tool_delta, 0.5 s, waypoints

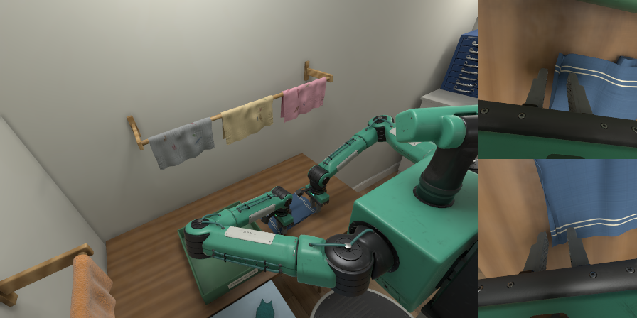R 252 918 773, -1 100 1, -46 -1 89, 27. L 76 919 671, -1 100 1, -46 -1 89, 27. Base. Camera 1730, -8 60 80, 99 13 0

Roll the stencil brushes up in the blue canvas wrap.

R500500519 L500502517500500500500 B500500500
